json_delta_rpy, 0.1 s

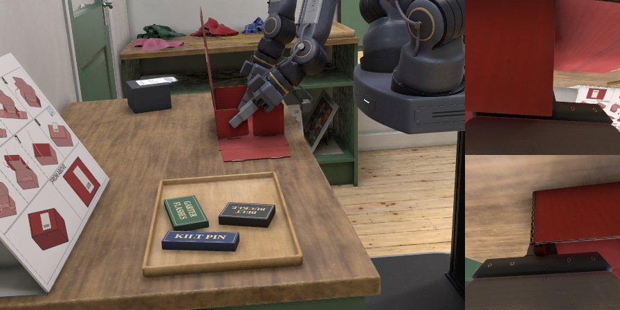R 468 -117 23, 48 0 -88, 0 100 0, 10. L 499 119 45, 78 0 -62, 0 100 0, 2. Base. Camera 540 1457 407, -2 -95 -31, -100 4 -6

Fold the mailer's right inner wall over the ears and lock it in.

{"right": {"position": {"x": -0.4, "y": 0.1, "z": 0.3}, "rotation": {"roll": 0.0, "pitch": 0.2, "yaw": -0.2}}, "left": {"grip": 0.00}}
